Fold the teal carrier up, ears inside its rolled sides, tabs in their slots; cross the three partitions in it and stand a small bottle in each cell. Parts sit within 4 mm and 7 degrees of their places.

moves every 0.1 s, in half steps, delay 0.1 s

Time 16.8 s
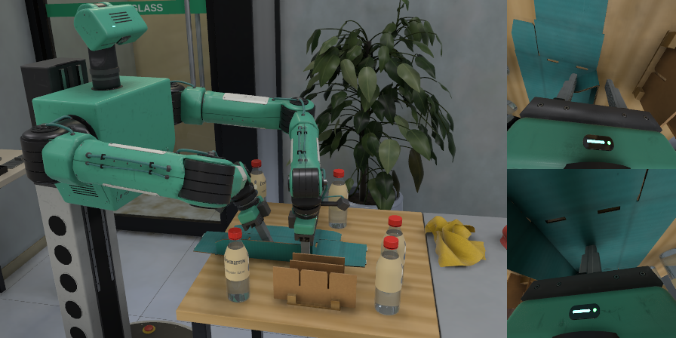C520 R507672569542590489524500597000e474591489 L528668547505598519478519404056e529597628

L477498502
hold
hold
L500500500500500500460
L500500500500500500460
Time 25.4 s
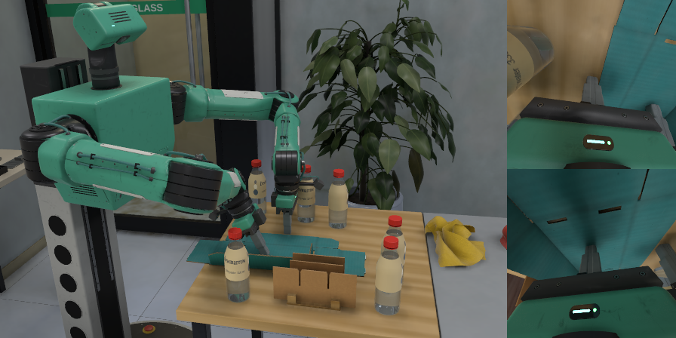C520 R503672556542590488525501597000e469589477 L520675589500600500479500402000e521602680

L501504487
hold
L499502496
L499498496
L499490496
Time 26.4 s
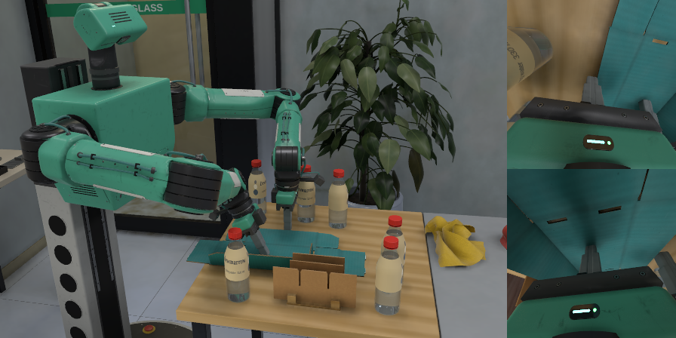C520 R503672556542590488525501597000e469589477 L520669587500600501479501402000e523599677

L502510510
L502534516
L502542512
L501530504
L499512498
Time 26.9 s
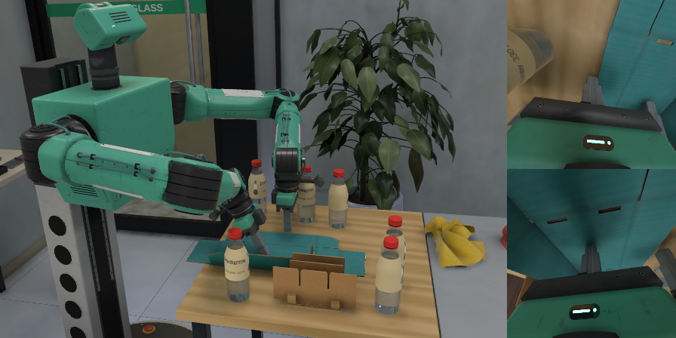C520 R503672556542590488525501597000e469589477 L520675589500600500479500402000e521602679

L498504494
L497498493
L496484491
L499468492
L498460488499500503500
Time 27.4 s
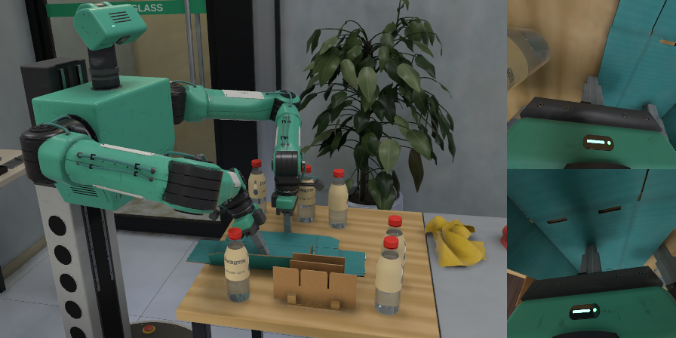C520 R503672556542590488525501597000e469589477 L520673587500600500479500402000e522601678

L496458482500500504500
L495458474501500508500
L493458464503500514500
L491466454503500520500e519486448
L491476448504500526500
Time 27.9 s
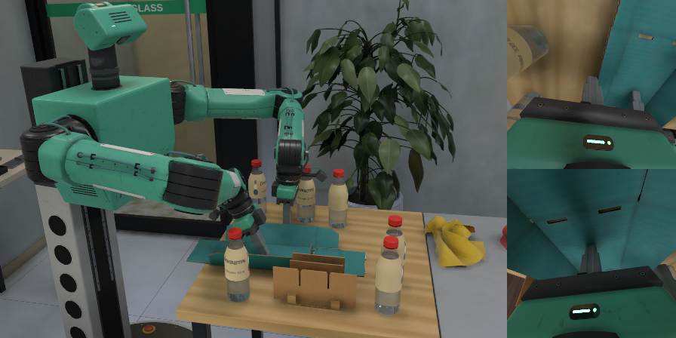C520 R503672556542590488525501597000e469589477 L518663581491600503479501402000e525597670

L490490444504500526500
L490500444504500522500
L490508450501500515500
L491516459500500506500
L492520467
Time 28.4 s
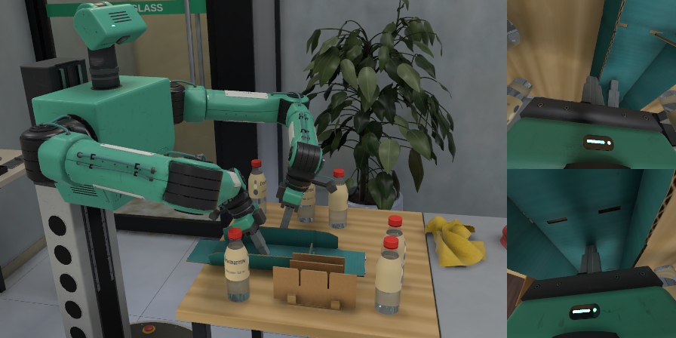C520 R503672556542590488525501597000e469589477 L516662568472596506479500402000e528600655

L495520474
L497514486
hold
hold
L502494512
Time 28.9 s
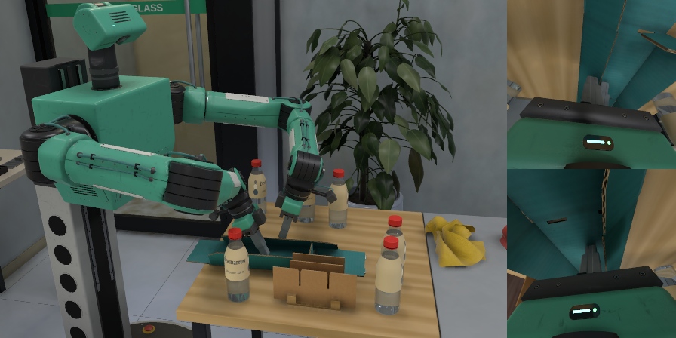C520 R503672556542590488525501597000e469589477 L515665563472596506479500402000e529602652

L506488528
L508488540498500494500
L512490543496500491500
L527494539495500487500e493482545
L545498530491498482500
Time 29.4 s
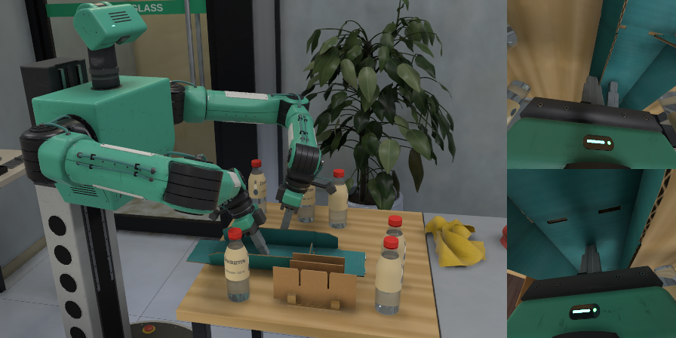C520 R503672556542590488525501597000e469589477 L517662572477597504479499402000e527599663

L556502519487498482500
L563506515487500482500
L566508511487500482500
L565508508489498483500
L565510501498498488500
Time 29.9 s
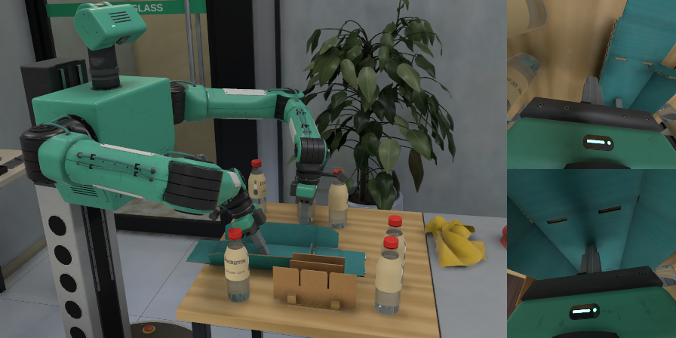C520 R503672556542590488525501597000e469589477 L534663576494600493479492403000e525598672

L564510495504500494500
L560512490509500495500e512494463
L558512489509500496500
L541508485507500497500
L523504481506500498540
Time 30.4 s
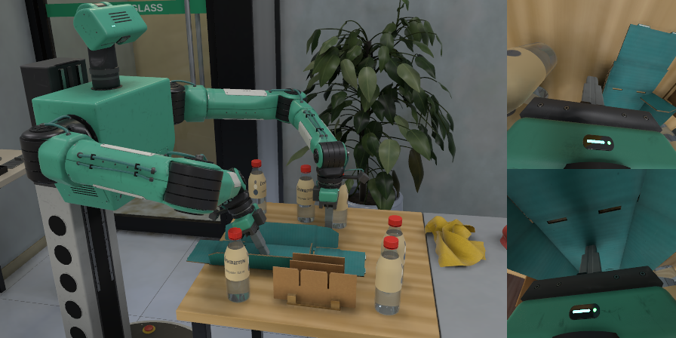C520 R503672556542590488525501597000e469589477 L551667575499600498479498402000e527598663

L510502486504500499540
L503500497500500500540
L500500500500500500527
hold
hold
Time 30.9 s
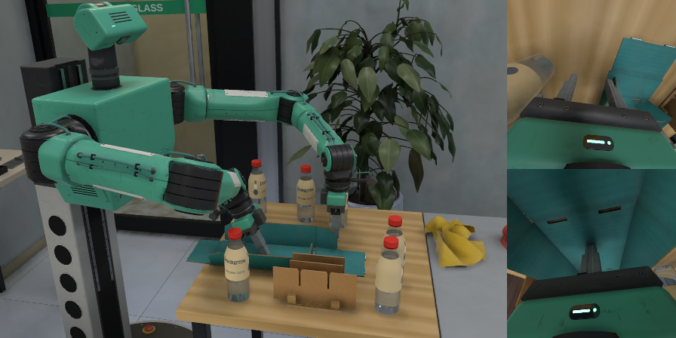C520 R503672556542590488525501597000e469589477 L553667572500600500479500402056e528598660

L497502499496500500500
L485502489484500502500
L471502479472500506500
L460502474475500507500
L456500474484500504500
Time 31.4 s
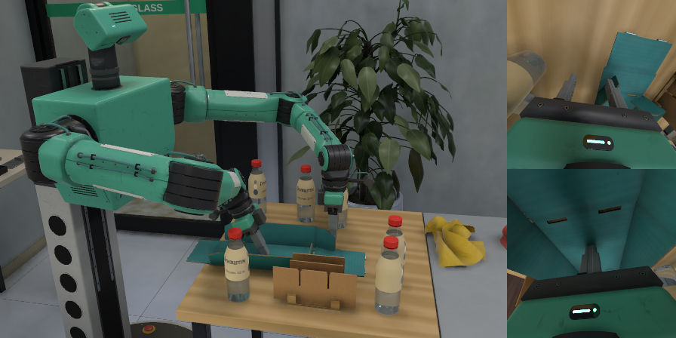C520 R503672556542590488525501597000e469589477 L549667569497599486480486403056e526601666

L451502482492500501500
L450502493
L451500501e498498507
L452500509e498494507
L456500514
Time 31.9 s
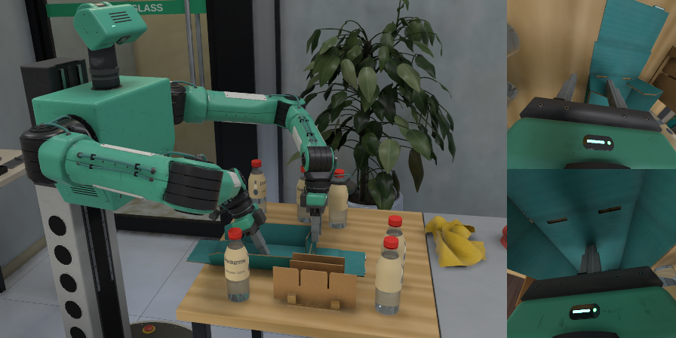C520 R503672556542590488525501597000e469589477 L536668566497598481480481404056e525602669

L463500516
L478500510
hold
hold
L500500500501500502460
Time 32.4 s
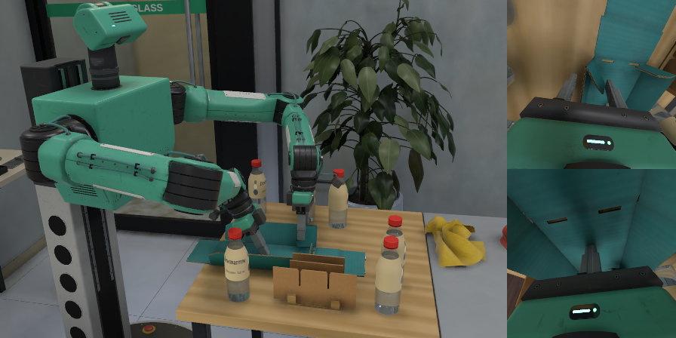C520 R503672556542590488525501597000e469589477 L529668569497598481480480404056e524602671

L500500500501500502460
L500500500500500500460
L500500500500500500477
hold
hold
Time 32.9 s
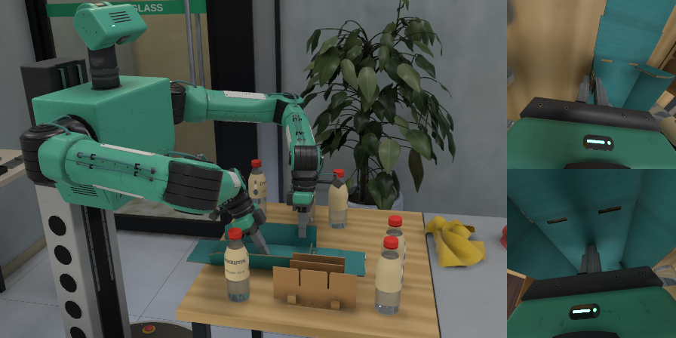C520 R503672556542590488525501597000e469589477 L529668568496598481480480404009e524602671

hold
L501500502502502499497
hold
hold
L501500502500500500540
L501500502502500499540
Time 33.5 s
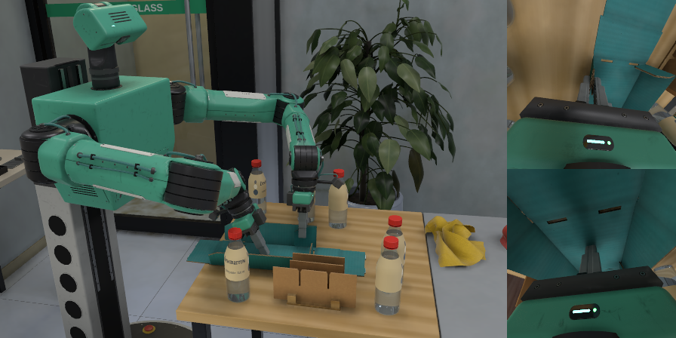C520 R503672556542590489525501597000e469589477 L529668568496598481480480404019e524602671

L501500502502502499537
hold
L500500500500500500500
hold
L502500499
